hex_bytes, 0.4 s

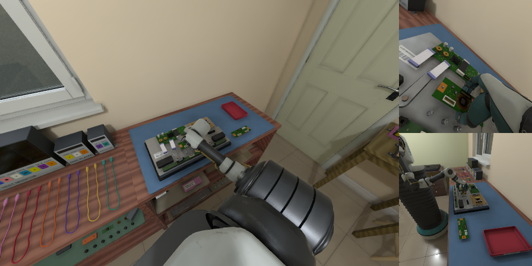R -54 627 532, 2 100 2, -51 -1 86, 51, tips 14 13 124, 23 79 125, 6 79 126, -10 43 56, -22 42 51. Base. Head -46 46. Camera 713, 0 72 69, 100 0 0

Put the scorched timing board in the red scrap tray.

7FF8017D98008008009E98108048007F97EF7FE8047F47FE800800800800800800800800800800800
